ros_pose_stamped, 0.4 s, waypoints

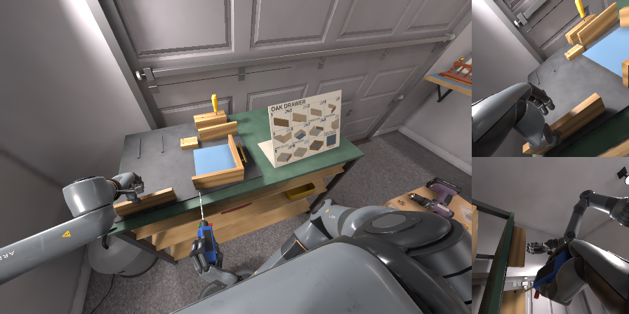R 282 23 56, 100 -7 1, 5 82 56, 36, tips 17 23 123, 26 74 125, 6 77 124, -15 69 121. L 502 215 119, 1 0 -100, -100 -3 -1, 40, tips 17 -18 123, 26 -75 125, 6 -75 125, -15 -75 121. Base. Camera 124 -26 634, 62 -22 -75, -33 -94 0
right_pose: {position: {x: 0.2821, y: 0.0227, z: 0.0565}, orientation: {x: 0.231, y: 0.664, z: 0.185, w: 0.686}}
right_gripper: {position: 0.0359}
right_thumb: {thumb_x: 0.0174, thumb_y: 0.0231, thumb_z: 0.1232}
right_index: {index_x: 0.0260, index_y: 0.0738, index_z: 0.1247}
right_middle: {middle_x: 0.0056, middle_y: 0.0773, middle_z: 0.1242}
right_ring: {ring_x: -0.0146, ring_y: 0.0693, ring_z: 0.1215}
left_pose: {position: {x: 0.5021, y: 0.2155, z: 0.1189}, orientation: {x: -0.716, y: 0.698, z: -0.003, w: 0.003}}
left_gripper: {position: 0.0404}
left_thumb: {thumb_x: 0.0167, thumb_y: -0.0183, thumb_z: 0.1233}
left_index: {index_x: 0.0261, index_y: -0.0752, index_z: 0.1247}
left_middle: {middle_x: 0.0056, middle_y: -0.0751, middle_z: 0.1246}
left_ring: {ring_x: -0.0151, ring_y: -0.0752, ring_z: 0.1213}
base: {forward: 0.0000, left: 0.0000, turn_left: 0.000}

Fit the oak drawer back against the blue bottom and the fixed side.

right_pose: {position: {x: 0.2819, y: 0.0227, z: 0.0571}, orientation: {x: 0.230, y: 0.660, z: 0.187, w: 0.690}}
right_gripper: {position: 0.0214}
right_thumb: {thumb_x: 0.0231, thumb_y: 0.0671, thumb_z: 0.1033}
right_index: {index_x: 0.0230, index_y: 0.0437, index_z: 0.1146}
right_middle: {middle_x: 0.0056, middle_y: 0.0615, middle_z: 0.1193}
right_ring: {ring_x: -0.0147, ring_y: 0.0692, ring_z: 0.1214}
left_pose: {position: {x: 0.5004, y: 0.2140, z: 0.1128}, orientation: {x: -0.715, y: 0.699, z: -0.002, w: 0.003}}
left_gripper: {position: 0.0306}
left_thumb: {thumb_x: 0.0167, thumb_y: -0.0233, thumb_z: 0.1233}
left_index: {index_x: 0.0261, index_y: -0.0702, index_z: 0.1247}
left_middle: {middle_x: 0.0056, middle_y: -0.0701, middle_z: 0.1246}
left_ring: {ring_x: -0.0151, ring_y: -0.0702, ring_z: 0.1213}
base: {forward: -0.0004, left: 0.0000, turn_left: 0.001}
